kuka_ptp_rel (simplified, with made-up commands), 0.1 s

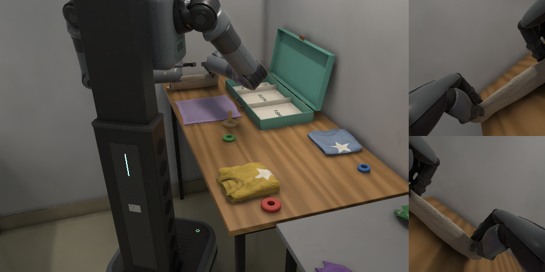R joints 15 34 -42 97 9 -30 31, 611 -89 81, 33 17 -93, 82 44 37, 0, tips 15 37 123, 24 52 125, 6 52 124, -13 48 121. L joints 14 18 -57 95 -37 -86 91, 528 75 81, 33 17 -93, -82 -43 -37, 1, tips 17 -36 124, 24 -54 126, 6 -53 125, -13 -48 121. Torso joints 721. Base. Camera -1123 -586 725, 83 27 -48, 28 -96 -5

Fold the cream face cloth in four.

R: PTP_REL {A1 -0.83, A2 0.12, A3 0.12, A4 0.04, A5 -0.38, A6 0.61, A7 -0.08}
L: PTP_REL {A1 -0.33, A2 -0.23, A3 -0.50, A4 -0.53, A5 -0.46, A6 0.11, A7 0.68}
L: GRIP(0.0)
